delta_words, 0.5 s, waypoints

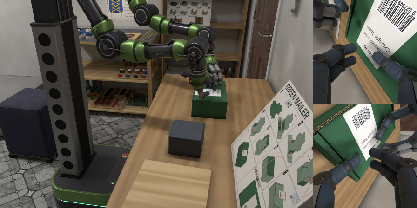R 212 452 1052, 43 65 63, 36 -76 54, 14, tips 0 -16 146, 12 15 147, -12 15 147. L 259 468 1132, 18 65 -74, -13 76 63, 25, tips 0 21 146, 12 -21 147, -12 -21 146. Base. Camera 1378, -1 44 90, 100 1 0

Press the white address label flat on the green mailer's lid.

R right 8 down 30 away 6 tipaway 0 close 1t500501500i500500500m500500500 L left 1 down 8 away 1 tipaway 0 open 16t500516503i500500500m500500500 B501499500
